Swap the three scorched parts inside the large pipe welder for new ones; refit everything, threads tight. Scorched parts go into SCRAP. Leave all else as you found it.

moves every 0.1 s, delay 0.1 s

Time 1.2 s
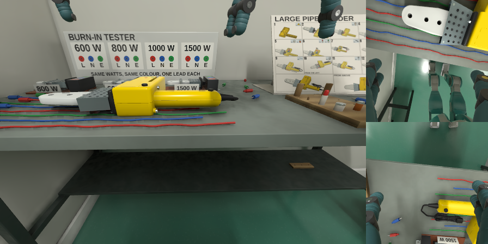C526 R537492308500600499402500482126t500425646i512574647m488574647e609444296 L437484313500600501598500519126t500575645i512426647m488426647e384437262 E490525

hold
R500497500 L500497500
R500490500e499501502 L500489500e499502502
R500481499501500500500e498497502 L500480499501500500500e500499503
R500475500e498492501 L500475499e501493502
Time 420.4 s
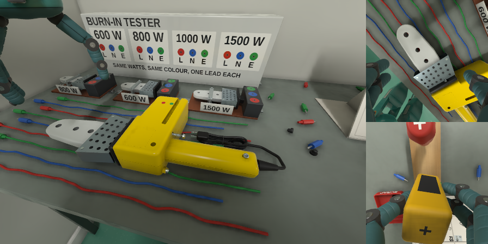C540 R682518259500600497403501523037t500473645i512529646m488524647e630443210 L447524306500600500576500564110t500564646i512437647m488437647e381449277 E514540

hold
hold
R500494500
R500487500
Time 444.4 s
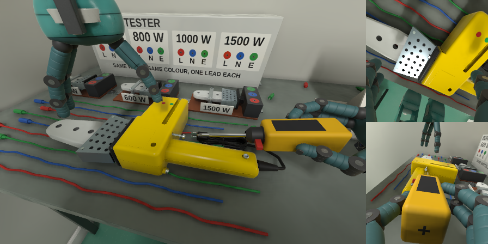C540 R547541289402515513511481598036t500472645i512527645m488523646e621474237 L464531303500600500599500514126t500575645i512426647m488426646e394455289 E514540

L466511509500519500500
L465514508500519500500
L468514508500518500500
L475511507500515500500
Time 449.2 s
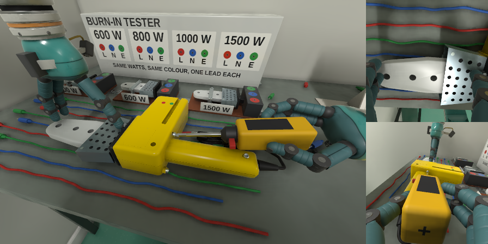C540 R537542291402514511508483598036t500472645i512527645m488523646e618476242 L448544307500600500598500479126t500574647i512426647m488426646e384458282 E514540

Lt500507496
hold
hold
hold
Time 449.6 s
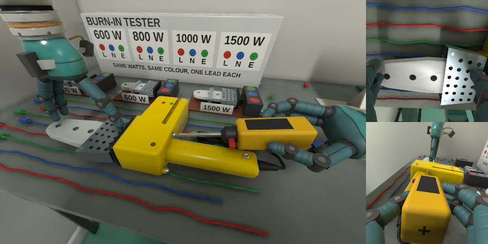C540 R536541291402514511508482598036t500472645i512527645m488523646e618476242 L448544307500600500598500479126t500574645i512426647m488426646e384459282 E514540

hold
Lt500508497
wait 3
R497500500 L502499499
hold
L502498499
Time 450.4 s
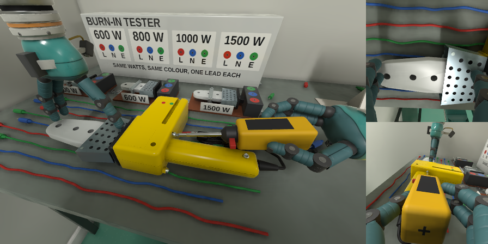C540 R537542291402514511508482598036t500472645i512527645m488523646e618476242 L448544307499600500598501479126t500575646i512426647m488426646e384458282 E514540

R497499501
hold
R497499500 L503499499
L503498499
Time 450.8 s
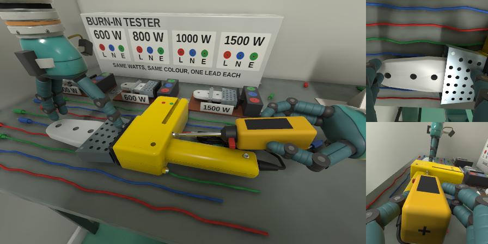C540 R536541291402514511508483598036t500472645i512527645m488523646e617476242 L448544307499600500598501479126t500575646i512426647m488426646e384458282 E514540

R496500500 Lt500508496
hold
L502499498
L502498498
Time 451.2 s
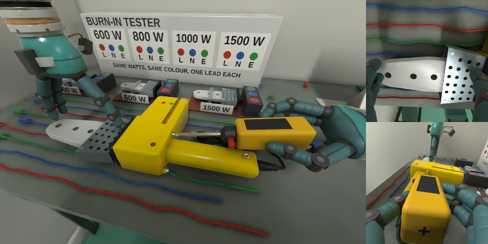C540 R536542291402514511508482598036t500472645i512527645m488523646e617477242 L448544307499600500598501479126t500574646i512426647m488426646e384458282 E514540

R496499500 Lt500509495
L503498499t500509495
Lt500510495
hold
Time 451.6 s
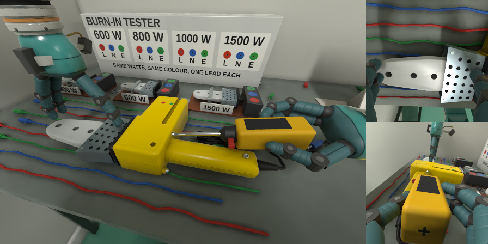C540 R536542291402514511508482598036t500472645i512527645m488523646e617476242 L448543307499600500598501479126t500574645i512426647m488426646e384458282 E514540

L502499498
R496499500 Lt500510496
Lt500510496
hold
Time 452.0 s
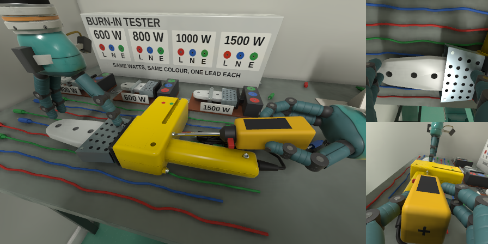C540 R536541291402514511508482598036t500472645i512527645m488523646e617476242 L448543307499600500598501479126t500574645i512426647m488426646e384458282 E514540

hold
hold
Lt500510495
hold
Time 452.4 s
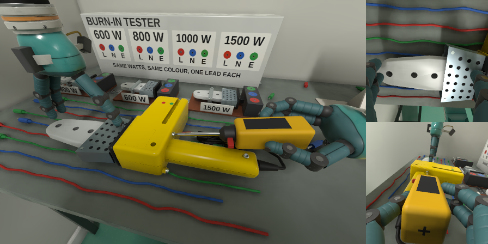C540 R536541291402514511508482598036t500472645i512527645m488523646e617476242 L448543307499600500598501479126t500575646i512426647m488426646e384458282 E514540

hold
hold
hold
hold
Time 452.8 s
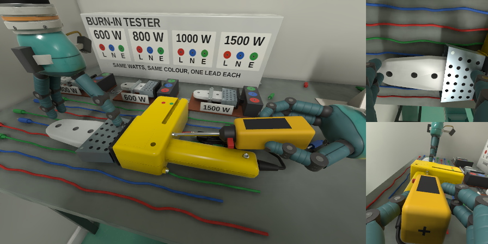C540 R536541291402514511508482598036t500472645i512527645m488523646e617476242 L448543307499600500598501479126t500575645i512426647m488426646e384458282 E514540

hold
hold
hold
R498500500
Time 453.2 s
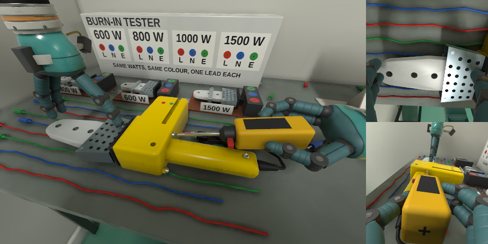C540 R536541291402514510508482598036t500472645i512527645m488523646e617476242 L448543307499600500598501479126t500575645i512426647m488426646e384458282 E514540

R499500500 Lt500510496
R499499499 L501498499
R499499499 L500497500t500509496
L498494500
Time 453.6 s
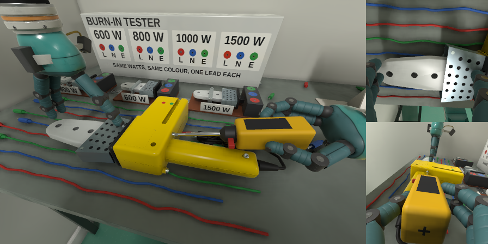C540 R536541291402514510508482598036t500472645i512527645m488523646e617476242 L447542307499600500598501479126t500577646i512426647m488426646e383457281 E514540

L497491501t500507496
L495488502t500498500
L495488501t500493503
L497492500t500493503
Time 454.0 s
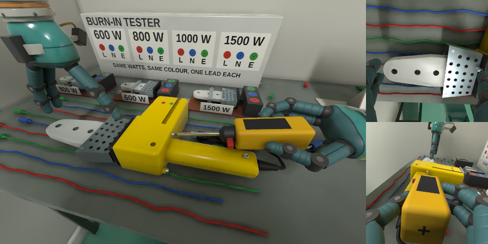C540 R536541291402514511508482598036t500472645i512527645m488523646e617477242 L446538308500600500598500479126t500580643i512426647m488426646e382455279 E514540

hold
hold
Lt500499501
L500500500500499500500t500495500i500504500m500505500
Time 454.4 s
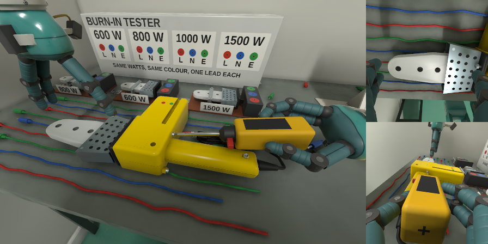C540 R536542291402514511508483598036t500472645i512527645m488523646e617477242 L445537308500600500598500479126t500576645i512426647m488426646e381454279 E514540

L502500501501496500500t500487500i500512500m500513500
L504500502502492499500i500512500
L507500502502488499500t500490500i500511500m500511500
L509501502503485499500t500493500i500511500m500512500
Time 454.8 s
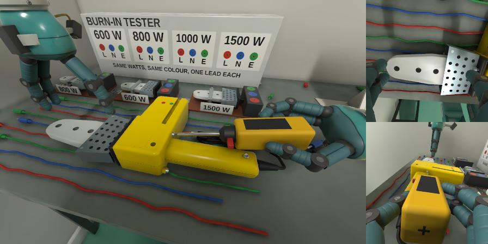C540 R536541291402514511508482598036t500472645i512527645m488523646e617477242 L447537308501600501599500487109t500564645i512437647m488439647e382455280 E514540

L509501503503483499500t500494500i500511500m500512500
L509501503503482499500t500494500i500511500m500512500
L509500502503482498500t500494499i500511499m500512496
L509500502503483498500t500493500i500511495m500512492
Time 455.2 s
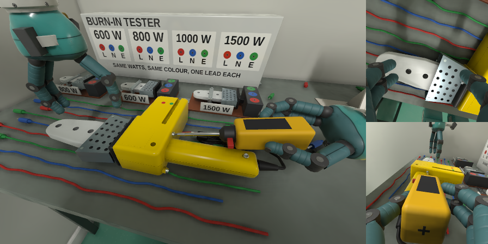C540 R536542291402514511508483598036t500472645i512527645m488523646e617477242 L451537310502600507599497517086t500555646i512451647m488454646e384456282 E514540

L509500502503483498500t500492500i500512490m500513486e505499504
L508501502503483498500t500491499i500513485m500512487
L508500502502483497500t500490495i500511488m500511491
L508501501502483497500t500490492i500511493m500510497
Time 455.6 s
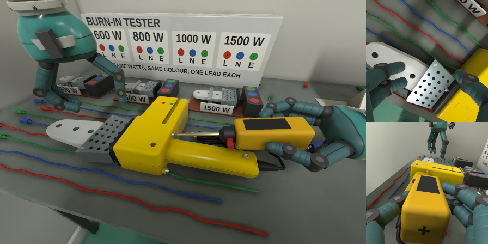C540 R536542291402514511508482598036t500472645i512527645m488523646e617477242 L455537311502599511592493539062t500547645i512466635m488469633e386457283 E514540

L508500501503483497500t500490489i500510498m500511499
L508500501503483497500t500488488i500512499m500505500
L508500501503483497500t500490492i500505500m500505500
L508500501502483496500t500492495i500505500m500504500
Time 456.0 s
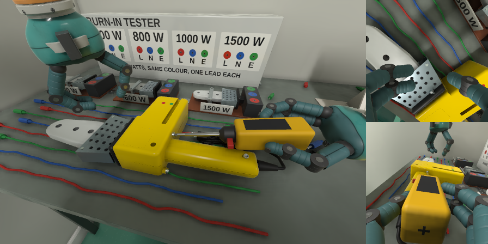C540 R536542291402514511508483598036t500472645i512527645m488523646e617477242 L458537311504599516578487561037t500533632i512479631m488478631e388459285 E514540

L508500500502482496500t500494499
L508501500503483496500t500495500
L508501500503483496500t500495500i500500499m500500499
L508500500502483495500t500496499i500501499m500501499e505502504
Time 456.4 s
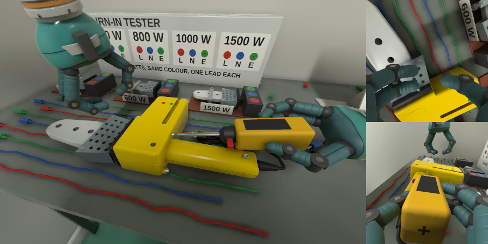C540 R536542291402514511508483598036t500472645i512527645m488523646e617477242 L462538312505598521559480578026t500525630i512481631m488482631e389461286 E514540

L508500499502483495500t500497500i500501500m500500501
Ri500465483m500468486 L508501499502483495500t500499499i500501500m500501500
L507500500502484495500t500497498i500503499m500503499
L506501499502486496500t500499500i500501500m500501500
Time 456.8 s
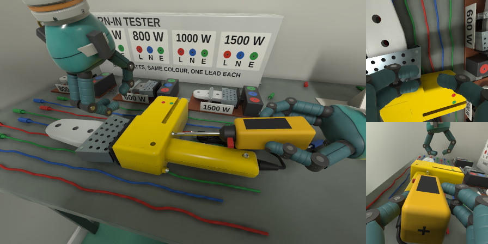C540 R536541291402514511508482598036t500472645i512527645m488523646e617476242 L466537312506596526535474590023t500522629i512482630m488482631e391462288 E514540

L505501499501490497500t500497499i500502499m500502499
L504500499501494498500t500499501i500499501m500498501
L501500500501497499500t500499501
L500500500
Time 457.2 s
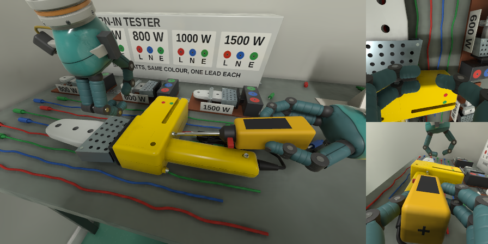C540 R536541291402514511508482598036t500472645i512527645m488523646e617476242 L468538312506596529521471593019t500519629i512483630m488483630e392464289 E514540

hold
Li500499500
L500501500
L499505500
L498510500499500500500
L498512499
